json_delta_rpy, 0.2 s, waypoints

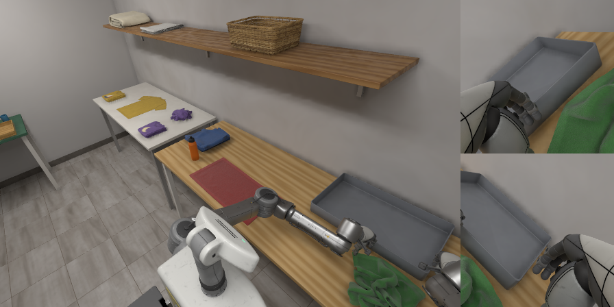R 692 -400 212, 9 2 -100, 98 17 9, 63, tips 12 11 134, 25 90 135, 7 90 135, -11 91 131. L 709 -161 90, 4 -1 -100, -98 21 -4, 65, tips 12 -11 134, 25 -92 136, 7 -92 135, -12 -93 131. Base. Camera -92 -325 1131, 50 64 -58, 74 -66 -9

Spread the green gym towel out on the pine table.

{"right": {"position": {"x": 0.0, "y": -0.2, "z": -0.1}, "thumb": {"thumb_x": 0.3, "thumb_y": -0.3, "thumb_z": 0.0}, "index": {"index_x": 0.0, "index_y": -0.7, "index_z": 0.0}, "middle": {"middle_x": 0.0, "middle_y": -0.6, "middle_z": 0.0}, "ring": {"ring_x": 0.0, "ring_y": -0.6, "ring_z": 0.0}}, "left": {"position": {"x": 2.6, "y": -5.5, "z": -29.8}, "rotation": {"roll": -0.2, "pitch": -0.3, "yaw": -1.5}, "grip": 0.58, "thumb": {"thumb_x": 0.1, "thumb_y": -0.9, "thumb_z": -0.1}, "index": {"index_x": 0.0, "index_y": 1.8, "index_z": -0.5}, "middle": {"middle_x": 0.0, "middle_y": 2.3, "middle_z": 0.0}, "ring": {"ring_x": 0.0, "ring_y": 2.5, "ring_z": 0.0}}, "base": {"forward": 0.0, "left": -0.1, "turn_left": 0.0}}
